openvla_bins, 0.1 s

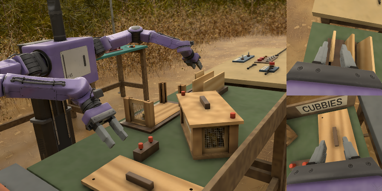R -82 138 816, 63 73 -26, -63 28 -72, 46. L 342 -182 1645, 53 45 71, 75 15 -65, 36. Base. Camera 528, -8 -95 -31

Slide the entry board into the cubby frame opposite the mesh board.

128 128 128 128 128 128 125 128 128 128 128 128 128 98 128 128 128
